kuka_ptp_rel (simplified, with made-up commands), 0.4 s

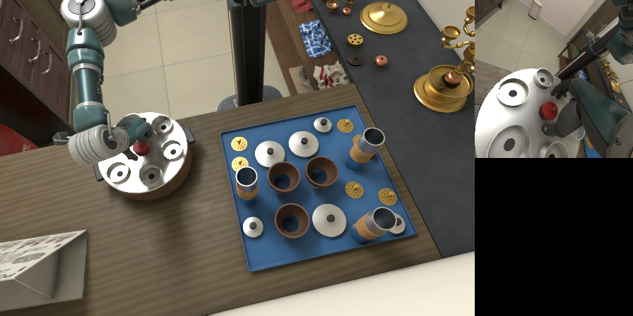R joints 98 79 -107 71 -71 116 25, 361 -523 119, 0 1 -100, -86 50 0, 64, tips 14 7 124, 24 86 125, 7 86 125, -10 39 64, -22 39 57. Torso joints 652. Base. Camera 825 -373 811, -41 12 -90, 37 93 -5

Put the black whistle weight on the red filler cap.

PTP_REL {A1 16.37, A2 -0.13, A3 -17.99, A4 15.57, A5 -18.50, A6 -0.55, A7 -31.94}
GRIP(63.7)
SET_ring({ring_x 0.0, ring_y 1.2, ring_z 0.0})
SET_little({little_x 0.8, little_y -0.1, little_z 1.2})
